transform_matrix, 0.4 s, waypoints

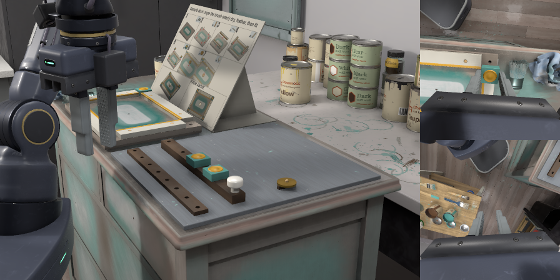R 352 -183 238, 0 0 -100, 50 86 0, 26. L -6 662 79, 0 0 -100, -58 81 0, 37. Base. Camera 587 -814 480, -14 93 -35, 99 14 -1
right matrix: -0.864 0.503 -0.005 0.352 0.503 0.864 -0.003 -0.183 0.003 -0.005 -1.000 0.238; gripper: 0.026
left matrix: -0.812 -0.583 0.000 -0.006 -0.583 0.812 0.000 0.662 0.000 0.000 -1.000 0.079; gripper: 0.037
base: 0.000 0.000 0.000

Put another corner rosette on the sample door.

right matrix: -0.864 0.503 -0.006 0.352 0.503 0.864 -0.002 -0.183 0.004 -0.005 -1.000 0.238
left matrix: -0.812 -0.584 -0.002 -0.004 -0.584 0.812 0.003 0.661 0.000 0.004 -1.000 0.077; gripper: 0.000
